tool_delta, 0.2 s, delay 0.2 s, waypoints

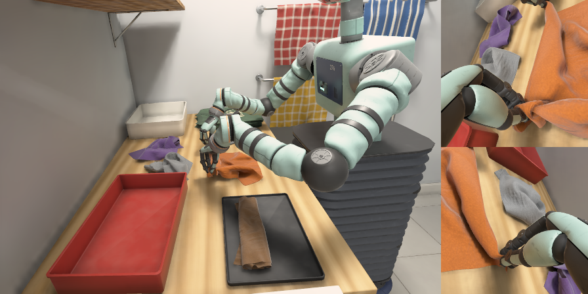R -72 435 958, -6 100 0, -75 -4 -66, 0, tips 13 35 106, 19 43 106, 3 38 105. L -58 435 749, -5 100 0, 75 4 -66, 0, tips 12 -32 105, 19 -42 105, 5 -41 106. Base. Camera 1258, -2 43 90, 100 5 0

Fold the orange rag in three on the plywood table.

R489514519501500504500t503533484i496479489m502491494 L487486520500500500500t503471486i497517491m499510495 B500501500
